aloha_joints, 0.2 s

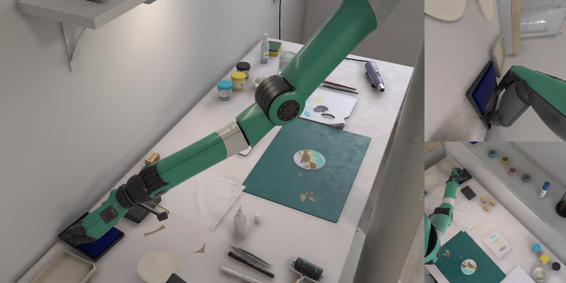R joints -91 35 34 -36 -11 -24, 127 800 20, 60 48 -64, -62 79 0, 33, tips 20 21 153, 21 95 154, 9 54 93. Camera -807 726 967, 76 -24 -60, -30 -95 0
[-1.580, 0.611, 0.585, -0.625, -0.201, -0.418, 0.28, 0.020, 0.021, 0.153, 0.021, 0.095, 0.154, 0.009, 0.054, 0.093]

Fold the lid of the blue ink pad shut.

[-1.580, 0.622, 0.557, -0.669, -0.187, -0.373, 0.28, 0.021, 0.021, 0.153, 0.021, 0.096, 0.155, 0.008, 0.054, 0.093]
